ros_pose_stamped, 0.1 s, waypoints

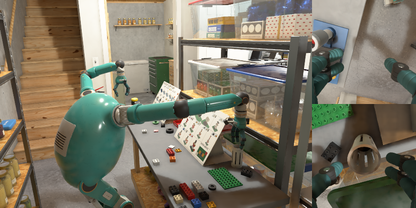R 437 -698 133, 0 1 -100, 63 78 1, 62, tips 0 -40 146, 12 40 146, -12 39 147. L 387 288 244, -1 0 -100, -98 20 1, 60, tips 0 39 145, 12 -38 147, -12 -38 147. Base. Camera -630 -1286 683, 63 73 -27, 75 -66 -3
right_pose: {position: {x: 0.4366, y: -0.6975, z: 0.1326}, orientation: {x: 0.332, y: 0.943, z: 0.003, w: 0.000}}
right_gripper: {position: 0.0624}
right_thumb: {thumb_x: 0.0000, thumb_y: -0.0401, thumb_z: 0.1460}
right_index: {index_x: 0.0115, index_y: 0.0396, index_z: 0.1463}
right_middle: {middle_x: -0.0115, middle_y: 0.0391, middle_z: 0.1467}
left_pose: {position: {x: 0.3871, y: 0.2882, z: 0.2436}, orientation: {x: 0.633, y: -0.774, z: -0.002, w: 0.004}}
left_gripper: {position: 0.0595}
left_thumb: {thumb_x: 0.0000, thumb_y: 0.0388, thumb_z: 0.1451}
left_index: {index_x: 0.0115, index_y: -0.0378, index_z: 0.1468}
left_middle: {middle_x: -0.0115, middle_y: -0.0379, middle_z: 0.1466}
base: {forward: 0.0000, left: 0.0000, turn_left: 0.000}

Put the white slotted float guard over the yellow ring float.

right_pose: {position: {x: 0.4345, y: -0.6973, z: 0.1101}, orientation: {x: 0.333, y: 0.943, z: 0.002, w: -0.005}}
right_thumb: {thumb_x: 0.0000, thumb_y: -0.0403, thumb_z: 0.1460}
right_index: {index_x: 0.0115, index_y: 0.0393, index_z: 0.1471}
right_middle: {middle_x: -0.0115, middle_y: 0.0394, middle_z: 0.1467}
left_pose: {position: {x: 0.3869, y: 0.2886, z: 0.2436}, orientation: {x: 0.633, y: -0.774, z: -0.002, w: 0.004}}
left_gripper: {position: 0.0593}
left_thumb: {thumb_x: 0.0000, thumb_y: 0.0390, thumb_z: 0.1452}
left_index: {index_x: 0.0115, index_y: -0.0382, index_z: 0.1468}
left_middle: {middle_x: -0.0115, middle_y: -0.0385, middle_z: 0.1466}
base: {forward: 0.0001, left: -0.0007, turn_left: 0.000}
